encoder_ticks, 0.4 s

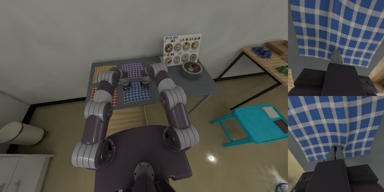R joints -8 60 17 64 0 39 -82, 557 -120 814, 1 0 -100, 100 0 1, 8. L joints -15 72 -1 65 0 43 -75, 567 56 814, 0 0 -100, -100 0 0, 0. Torso joints 721. Base. Head -10 58. Camera 10 -12 1583, 52 -9 -85, -17 -99 0
1959,2734,2236,2776,2050,2488,1111,8,1879,2867,2042,2793,2043,2540,1199,0,721,0,0,2048,1935,2708

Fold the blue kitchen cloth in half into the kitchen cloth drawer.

1959,2736,2237,2775,2049,2486,1112,6,1879,2846,2043,2808,2044,2545,1199,51,721,0,0,2048,1935,2708
